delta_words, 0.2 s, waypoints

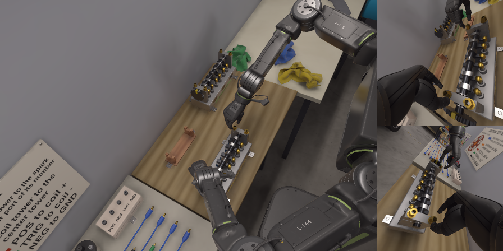R 93 938 612, 4 100 3, -78 5 -63, 14, tips 13 21 105, 13 58 105, 5 36 62, -8 34 56, -18 33 50. L -39 938 394, 2 100 -4, 36 -4 -93, 13, tips 13 -21 105, 13 -58 105, 5 -36 62, -9 -34 55, -18 -33 50. Base. Camera 1108, -8 83 55, 99 10 0

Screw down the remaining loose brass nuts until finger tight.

R right 3 up 11 near 2 tipaway 1 ccw 22 tipright 1 open 1i500501500m500500500r500500500l500500500 L right 11 up 12 near 7 tipnear 2 ccw 18 tipright 1 open 1t500501500i500499500m500500500r500500500l501500499 B500500500
